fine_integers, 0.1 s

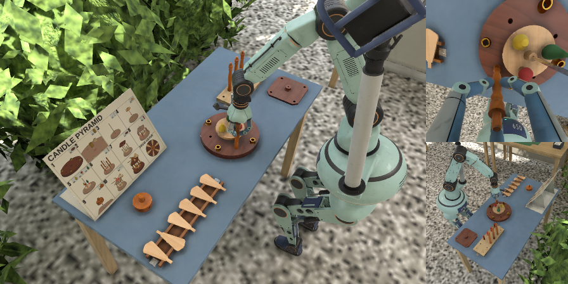R 349 197 127, 1 0 -100, -20 -98 0, 14, tips 0 -15 146, 13 7 146, -13 7 146. Base. Camera -79 1065 1186, 34 -55 -76, -84 -54 1
34899,19733,12709,-31234,3208,-180,1351,0,-1489,14616,1277,718,14650,-1292,707,14638,0,0,0

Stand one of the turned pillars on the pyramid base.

34904,19741,12679,-31235,3209,-178,1744,0,-1790,14620,1537,876,14655,-1546,863,14640,-3,-4,0
